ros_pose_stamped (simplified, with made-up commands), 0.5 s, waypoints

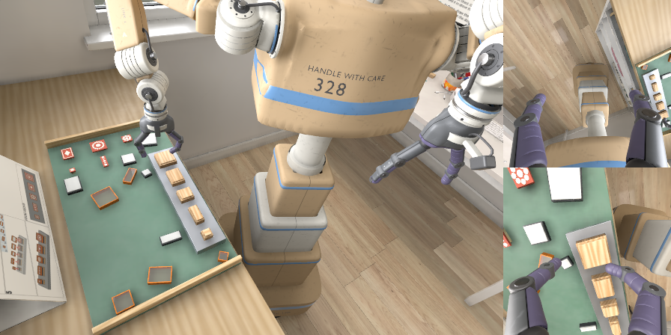R 3 -474 75, 0 0 -100, -13 99 0, 67, tips 0 -48 146, 0 35 136. L 345 36 386, 0 0 -100, 0 -100 0, 126, tips 0 75 146, 0 -74 147. Base. Camera 670 -359 767, -66 17 -74, 10 98 15
right_pose: {position: {x: 0.0025, y: -0.4736, z: 0.0750}, orientation: {x: -0.064, y: 0.998, z: 0.002, w: 0.001}}
right_gripper: {position: 0.0665}
right_thumb: {thumb_x: 0.0000, thumb_y: -0.0485, thumb_z: 0.1462}
right_index: {index_x: 0.0000, index_y: 0.0347, index_z: 0.1364}
left_pose: {position: {x: 0.3451, y: 0.0364, z: 0.3857}, orientation: {x: -1.000, y: 0.000, z: 0.001, w: 0.001}}
left_gripper: {position: 0.1261}
left_thumb: {thumb_x: 0.0000, thumb_y: 0.0746, thumb_z: 0.1460}
left_index: {index_x: 0.0000, index_y: -0.0740, index_z: 0.1466}
base: {forward: 0.0000, left: 0.0000, turn_left: 0.000}

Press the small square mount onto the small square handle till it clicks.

right_pose: {position: {x: 0.0100, y: -0.4822, z: 0.0741}, orientation: {x: 0.039, y: 0.999, z: 0.003, w: 0.000}}
right_gripper: {position: 0.0391}
right_thumb: {thumb_x: 0.0000, thumb_y: -0.0287, thumb_z: 0.1303}
right_index: {index_x: 0.0000, index_y: 0.0261, index_z: 0.1307}
left_pose: {position: {x: 0.3453, y: 0.0364, z: 0.3858}, orientation: {x: -1.000, y: 0.000, z: 0.001, w: 0.001}}
